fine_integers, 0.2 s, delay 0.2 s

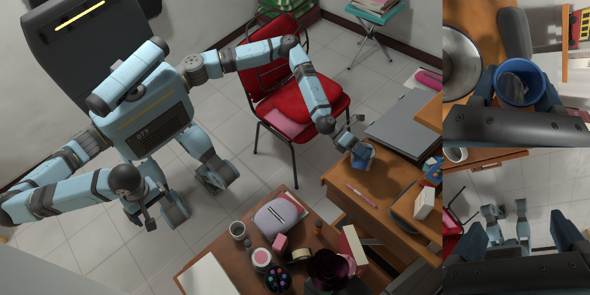R 578 -195 419, 0 0 -100, 0 -100 0, 94. L 779 512 137, 91 16 -38, 41 -42 81, 54. Camera 1093 -133 1191, -56 22 -80, 60 77 -21
57771,-19504,41851,-31414,-3,5,9400,77939,51196,13735,18492,13221,13781,5441

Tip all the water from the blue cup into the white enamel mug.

57747,-19516,41859,-31416,-2,3,9400,78000,51703,13469,16285,14755,12549,4438
